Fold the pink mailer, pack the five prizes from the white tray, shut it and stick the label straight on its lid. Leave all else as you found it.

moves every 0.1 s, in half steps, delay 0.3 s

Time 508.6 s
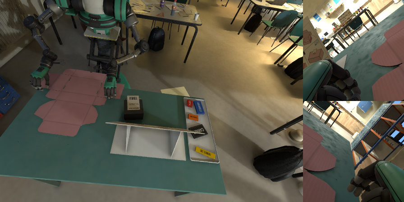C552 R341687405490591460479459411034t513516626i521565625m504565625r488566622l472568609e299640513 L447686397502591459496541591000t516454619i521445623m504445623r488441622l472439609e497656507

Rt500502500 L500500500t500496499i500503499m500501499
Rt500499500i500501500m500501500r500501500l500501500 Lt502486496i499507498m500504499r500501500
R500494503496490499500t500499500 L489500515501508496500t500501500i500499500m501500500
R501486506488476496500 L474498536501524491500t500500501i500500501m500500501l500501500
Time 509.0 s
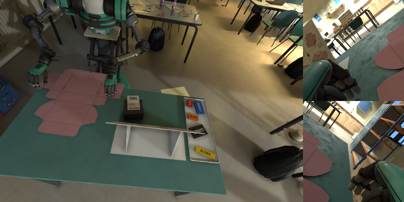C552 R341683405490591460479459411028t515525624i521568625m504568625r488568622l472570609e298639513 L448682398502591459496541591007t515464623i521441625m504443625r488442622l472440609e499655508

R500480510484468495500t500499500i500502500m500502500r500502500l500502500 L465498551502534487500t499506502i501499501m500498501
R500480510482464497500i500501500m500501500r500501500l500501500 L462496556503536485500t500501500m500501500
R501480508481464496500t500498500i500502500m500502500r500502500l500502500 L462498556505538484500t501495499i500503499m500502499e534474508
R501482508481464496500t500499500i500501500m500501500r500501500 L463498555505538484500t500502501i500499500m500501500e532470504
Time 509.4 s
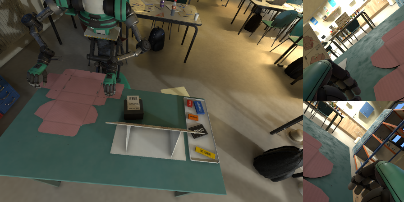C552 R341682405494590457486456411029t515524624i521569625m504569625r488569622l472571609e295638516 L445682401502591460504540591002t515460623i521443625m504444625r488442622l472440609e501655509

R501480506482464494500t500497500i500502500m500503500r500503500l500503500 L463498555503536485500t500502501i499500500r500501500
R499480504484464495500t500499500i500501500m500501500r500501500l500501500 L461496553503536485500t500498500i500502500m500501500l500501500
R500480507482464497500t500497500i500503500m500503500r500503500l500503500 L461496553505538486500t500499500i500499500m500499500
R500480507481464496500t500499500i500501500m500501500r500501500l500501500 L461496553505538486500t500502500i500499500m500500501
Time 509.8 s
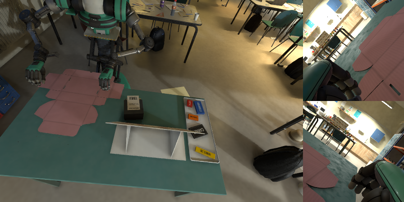C552 R342677407509583445507445417033t515523624i521571625m504571625r488571622l472573609e290635523 L437682413502592461532536587000t516459623i521445625m504445625r488443622l472441609e507650511

R498482506482464494500t500497500i500503500m500503500r500503500l500503500 L463498555503536485500t499503501i500499501
R498482506484464495500t500499500i500501500m500501500r500501500l501500500 L462496556505536484500i500499501l500501500
R501482506481464496500t500497500i500503500m500502500r500502500l501503500 L460496555505538484500t500497500i500504500m500505499r500505500l500505500
R501482506481464496500t500499500i500501500m499500500r499500500l500501500 L461496553503538485500t500495500i500506500
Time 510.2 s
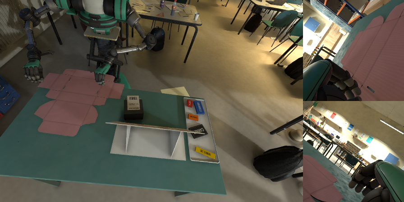C552 R342673407526575440525434429038t515521624i521573625m504573625r488574622l472576609e288635528 L429681424502593463558529576001t515460624i521444625m504444625r488443622l472442609e511645511

R501482506484464495500t500497500i500503500m500503500r500503500l500503500 L461498553505536486500t500498500i500504500m500501500r500505500
R500480503484464495500t500499500i499500500m500501500r500501500l500501500 L461496553505536486500t501491497i500505498m500502499
R500498497485470497500t501498500i500502500m500502500r500502500l500502500 L460496555503538485500t502483493i499510496m500505498
R500522490490480497500m500501500 L460496555505538484500t503474488i499514493m501508496
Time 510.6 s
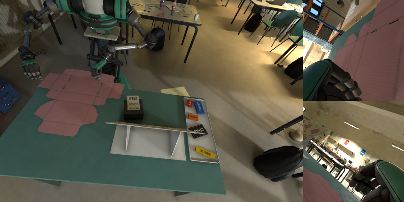C552 R343669409544567440540425447042t515518624i521576625m504575625r488576622l473578609e290639528 L421681436503593464579520558000t515460624i521446626m504448625r488447622l472446609e512642509

R500548483494488498500 L461500553505536486500t502484494i499510496m500505498
R499568477t500499500r500501500 L466506550505532486500t501495498i499505498m500502500
R499580474 L475526538503524490500t500501500i498502499m500500501
R498580472 L482552524502516494500i499502499
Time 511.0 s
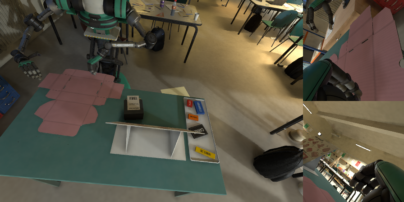C552 R343668408558559444547420464046t515517624i521577625m504577625r487577622l472580609e294642522 L413680447504594465593509535000t515455623i522448626m504450624r488449622l472447609e511641505

R500560480 L492562511502508497500t500499499
R500530490 L498550503m500501499
L500534500
L500526500e500502503
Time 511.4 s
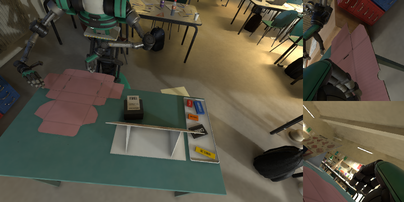C552 R343683403560558445548419466047t515516624i521578625m504578625r487578622l472580609e305648513 L407686455505594466598501518000t515457623i521447626m504450625r488449622l472447609e508642503

L501526498
L502524497
L501518498
hold
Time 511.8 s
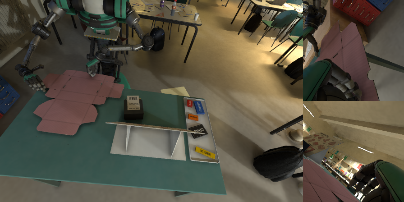C552 R343687402560558445548419466047t515516624i521578625m504578625r487578622l472580609e308649511 L407694456506594467599500516000t514457623i521447625m504450625r488449622l472447609e507645504

hold
R503500500
R515500493 L500500500
R529500487 L500498500
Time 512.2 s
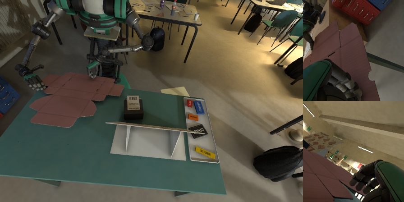C552 R343687402559558445548419466047t515516624i521578625m504578625r487578622l472580609e308648511 L407698455505594467599500517000t514457623i521447625m504450625r488449622l472447609e506645505

R537500483 L499484502
R536500484 L498468499
R523498489 L497462490500502500500
L492466477503506500500
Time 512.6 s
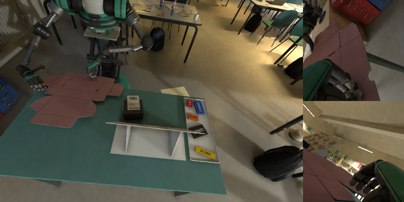C552 R346687401559559445548419466047t515516624i521578625m504578625r487578622l472580609e309649510 L407698455505594467599500517000t514457623i521448625m504450625r488449622l472447609e506645505

L483478445507510500500
L477488416512514501500
L476492401514518501500
L474490400514518501500
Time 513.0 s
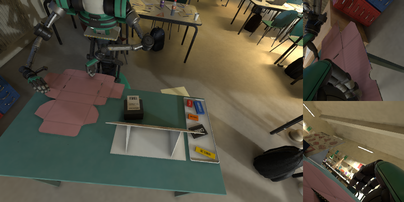C552 R351687398559559445548419466047t515515624i521578625m504578625r487578622l472580609e312649507 L406691453505594467599500515000t514457623i521447625m504450625r488449622l472447609e506643502

Rt500501500 L473490401513518502500
L476494408513516502500
L483508435509512501500
L492524467
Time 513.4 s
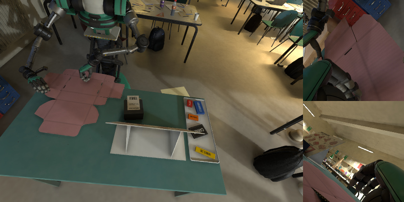C552 R351687398559559445548419466047t515515624i521578625m504578625r487578622l472580609e312649508 L401689435502597476600499503000t514457623i521447625m504450625r488449622l472447609e494641491

L501532488500502500500
L502526497
L504520501
Rt500501501 Li500501500
